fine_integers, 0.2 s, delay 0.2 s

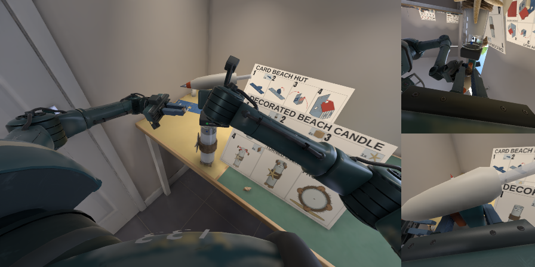R 530 180 306, 84 32 -43, 37 -93 1, 54. L 485 297 247, 8 -99 13, 99 9 12, 15. Base. Camera 103 36 567, 65 32 -69, 44 -90 0
53008,18017,30637,-24632,-4766,-15579,5415,48541,29673,24690,11082,10658,-11161,1524,0,0,0

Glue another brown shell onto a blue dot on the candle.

53023,18021,30543,-24648,-4756,-15540,5158,49649,25264,20132,11094,10692,-11141,1114,4,3,1
